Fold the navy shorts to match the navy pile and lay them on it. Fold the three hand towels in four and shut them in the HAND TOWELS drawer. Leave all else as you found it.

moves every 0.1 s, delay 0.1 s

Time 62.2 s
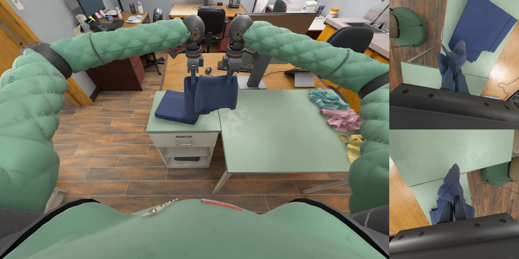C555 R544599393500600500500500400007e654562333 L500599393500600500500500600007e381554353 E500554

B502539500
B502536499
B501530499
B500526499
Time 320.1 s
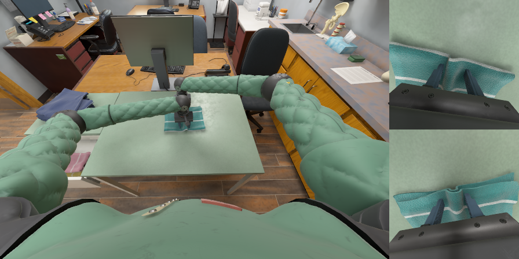C555 R482675419500600500600500509050e589584362 L485676379500600501400500491050e370607332 E500554

R501501498500500500490
R501502498500500500503 L501502499
hold
R501501498500500500492 L501502499500500500491
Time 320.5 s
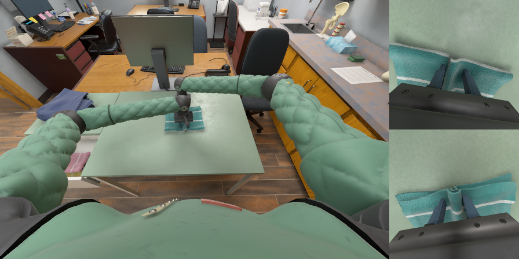C555 R482676418500600500600500509040e589584362 L485676379500600501400500491040e370607331 E500554

R501501499500500500490
R501502499500500500490 L500501499
hold
R502501499500500500490 L500502499500500500492
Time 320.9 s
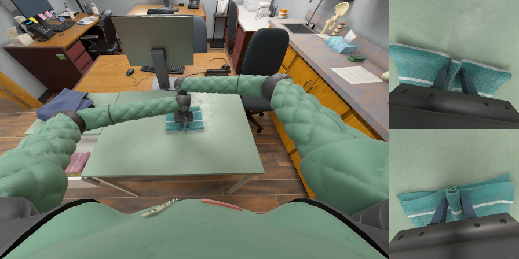C555 R482676418500600500600500509032e589584362 L485676379500600501400500491032e370607331 E500554

R502501499500500500490
R501501499500500500490
R501502499
hold
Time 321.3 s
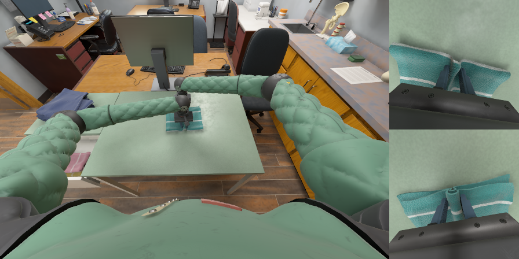C555 R482675419500600500600500509024e589584362 L485676379500600501400500491024e370607331 E500554

hold
R501501499500500500490 L501502499500500500490
R501501499500500500490 L501502499500500500490
L501502498500500500490
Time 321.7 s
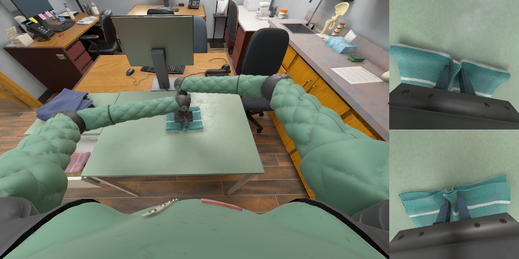C555 R482675419500600500600500509017e589584362 L485676379500600501400500491024e370607331 E500554

R501502498
R501498499 L501499499
hold
hold
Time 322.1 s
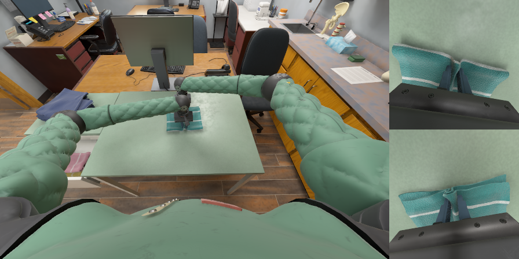C555 R482675418500600500600500509017e589584362 L486675379500600501400500491015e370607331 E500554

L500500499
L500499499500500500503
R501500499500500500490 L500500499500500500492
L501500499500500500492
L501500499500500500491
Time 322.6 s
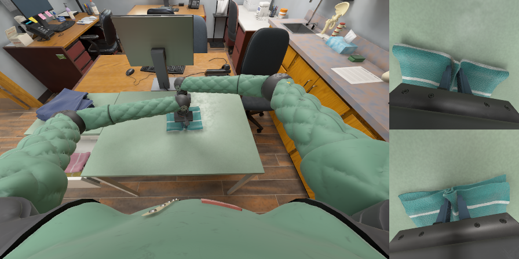C555 R482675418500600500600500509017e589584361 L485675379500600501400500491019e369607331 E500554

R501500499500500500497
R501500499500500500494 L500500499500500500495
R500500499500500500494 L500500499500500501495
R500500499501500500494 L500500499500500501495
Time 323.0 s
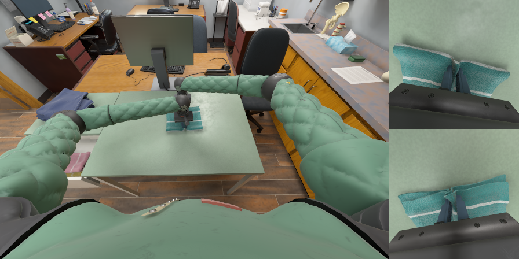C555 R482675418501600499600499509012e589584362 L486675379501600501400501491011e369607331 E500554

L501500499500500500495
R501500499500499501500 L501500499500500500495
L501500499500500500495
hold
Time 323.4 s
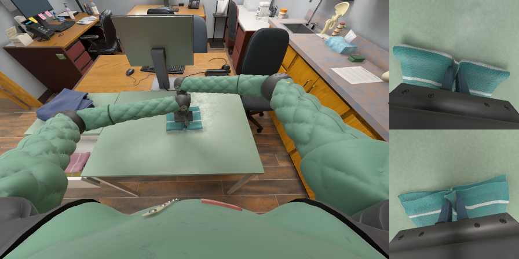C555 R482675418501600500600499509011e589584362 L485675379500600501400500491009e370607331 E500554

hold
R501492499 L500492499
R501483499501501500500 L500483498
R502472498 L500473498
